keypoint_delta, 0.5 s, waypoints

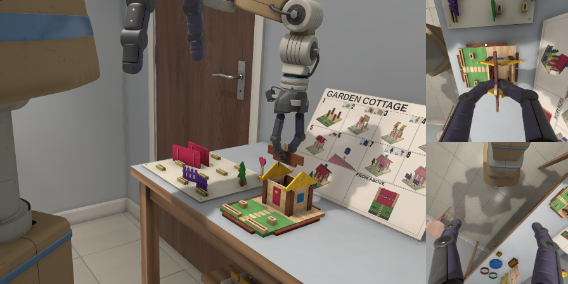R -43 31 436, 0 100 0, 34 0 94, 126, tips 0 -74 146, 0 74 147. L 174 289 922, -6 100 -4, 82 7 57, 0, tips 0 7 145, 0 -7 147. Base. Camera 417, 1 28 96, 100 -3 0

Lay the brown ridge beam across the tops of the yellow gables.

R500500500 L511499493505501503497501497t500474484i500538472 B500500500
